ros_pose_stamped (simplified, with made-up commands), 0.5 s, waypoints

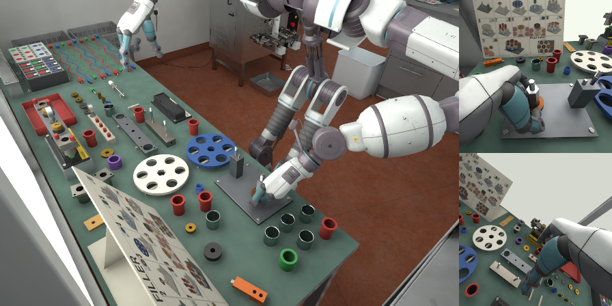R 663 -116 287, -1 5 -100, 98 18 0, 75, tips 21 -10 153, 22 118 155, 9 54 93. L 560 356 17, 8 -46 -88, -96 -26 5, 25, tips 25 -28 133, 25 -90 136, 9 -56 78. Base. Camera 1019 753 710, -48 -57 -67, -78 62 3
right_pose: {position: {x: 0.6625, y: -0.1156, z: 0.2873}, orientation: {x: -0.640, y: -0.768, z: -0.014, w: 0.020}}
right_gripper: {position: 0.0754}
right_thumb: {thumb_x: 0.0214, thumb_y: -0.0096, thumb_z: 0.1526}
right_index: {index_x: 0.0217, index_y: 0.1183, index_z: 0.1546}
right_middle: {middle_x: 0.0087, middle_y: 0.0542, middle_z: 0.0933}
left_pose: {position: {x: 0.5602, y: 0.3562, z: 0.0174}, orientation: {x: 0.775, y: -0.584, z: 0.176, w: 0.166}}
left_gripper: {position: 0.0248}
left_thumb: {thumb_x: 0.0249, thumb_y: -0.0278, thumb_z: 0.1329}
left_index: {index_x: 0.0250, index_y: -0.0899, index_z: 0.1364}
left_middle: {middle_x: 0.0086, middle_y: -0.0560, middle_z: 0.0785}
base: {forward: 0.0000, left: 0.0000, turn_left: 0.000}

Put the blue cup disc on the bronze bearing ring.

right_pose: {position: {x: 0.6315, y: -0.0435, z: 0.2242}, orientation: {x: -0.456, y: -0.885, z: -0.043, w: 0.081}}
right_gripper: {position: 0.0690}
right_thumb: {thumb_x: 0.0216, thumb_y: -0.0036, thumb_z: 0.1533}
right_index: {index_x: 0.0218, index_y: 0.1145, index_z: 0.1545}
right_middle: {middle_x: 0.0087, middle_y: 0.0542, middle_z: 0.0932}
left_pose: {position: {x: 0.5593, y: 0.3582, z: 0.0547}, orientation: {x: 0.776, y: -0.583, z: 0.173, w: 0.168}}
left_gripper: {position: 0.0348}
left_thumb: {thumb_x: 0.0218, thumb_y: -0.0183, thumb_z: 0.1427}
left_index: {index_x: 0.0229, index_y: -0.0975, index_z: 0.1435}
left_middle: {middle_x: 0.0086, middle_y: -0.0540, middle_z: 0.0875}
base: {forward: 0.0001, left: 0.0003, turn_left: 0.000}
